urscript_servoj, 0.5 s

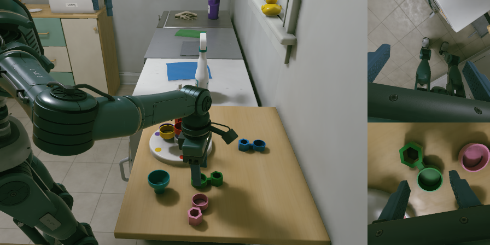R joints 102 91 -118 104 -99 72 68, 360 -502 43, 6 -7 -100, -79 -61 0, 60. L joints 123 41 -102 96 -65 97 -125, 446 185 311, 0 0 -100, 0 -100 0, 110. Torso joints 477. Base. Camera -20 -937 573, 50 67 -55, 80 -60 0
servoj([1.7717, 1.5849, -2.0645, 1.8228, -1.7331, 1.2513, 1.1929]) # right
rq_move(116) # right
servoj([2.1416, 0.7117, -1.7744, 1.6821, -1.1268, 1.6994, -2.1856]) # left
rq_move(0) # left
set_torso([0.477])
set_base([0.000, 0.000, 0.0000])

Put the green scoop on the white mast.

servoj([1.7129, 1.5542, -2.0983, 1.7950, -1.7449, 1.1584, 1.2000]) # right
set_base([0.000, 0.000, -0.0001])
